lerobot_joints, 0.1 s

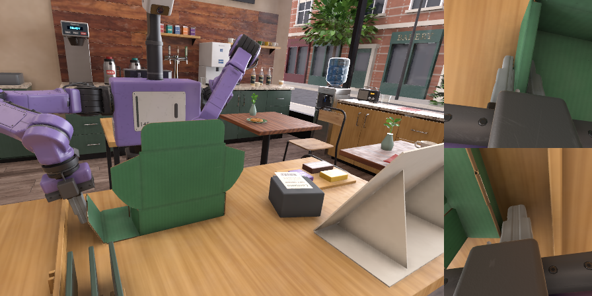R joints 100 64 78 102 -48 -94 63, 501 -271 31, -1 21 -98, 3 -98 -21, 0. L joints 137 7 37 115 -87 -46 120, 518 64 21, 55 2 -84, 5 -100 0, 13. Torso joints 684. Base. Camera 1132 -217 401, -85 41 -31, 42 91 5
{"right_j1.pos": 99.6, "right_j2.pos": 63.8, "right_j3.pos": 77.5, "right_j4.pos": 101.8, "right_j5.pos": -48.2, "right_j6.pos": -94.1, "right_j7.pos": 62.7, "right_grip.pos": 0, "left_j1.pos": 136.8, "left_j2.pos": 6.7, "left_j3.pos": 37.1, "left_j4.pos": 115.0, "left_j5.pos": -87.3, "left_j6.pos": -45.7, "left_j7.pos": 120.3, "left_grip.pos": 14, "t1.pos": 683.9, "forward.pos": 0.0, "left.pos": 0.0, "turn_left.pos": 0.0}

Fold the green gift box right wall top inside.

{"right_j1.pos": 98.5, "right_j2.pos": 62.5, "right_j3.pos": 76.8, "right_j4.pos": 102.2, "right_j5.pos": -50.5, "right_j6.pos": -91.2, "right_j7.pos": 62.8, "right_grip.pos": 0, "left_j1.pos": 136.0, "left_j2.pos": 5.2, "left_j3.pos": 36.2, "left_j4.pos": 115.1, "left_j5.pos": -91.7, "left_j6.pos": -45.6, "left_j7.pos": 125.1, "left_grip.pos": 4, "t1.pos": 683.2, "forward.pos": 0.1, "left.pos": 0.0, "turn_left.pos": 0.0}
